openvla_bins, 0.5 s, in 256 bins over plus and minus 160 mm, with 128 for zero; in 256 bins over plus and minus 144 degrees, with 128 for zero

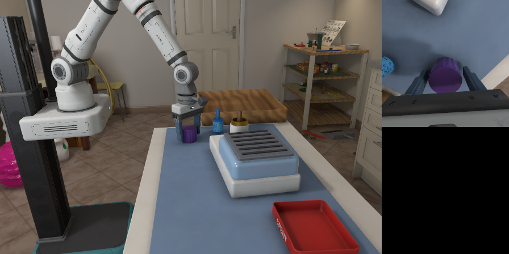R -8 25 1059, 4 93 37, -74 28 -61, 74. Base. Camera 444, -4 -93 -37

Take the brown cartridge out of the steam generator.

128 94 113 126 128 127 171 128 128 128
